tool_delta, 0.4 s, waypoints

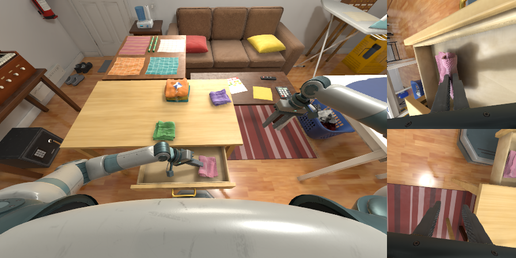R 414 582 393, -18 98 -1, -98 -18 0, 51. L 37 729 223, 69 72 -1, -72 69 0, 7. Base. Head 0 57. Camera 1444, 0 84 54, 100 0 0

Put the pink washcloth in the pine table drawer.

R500500500 L500527509500500500498 B500500500 E500499
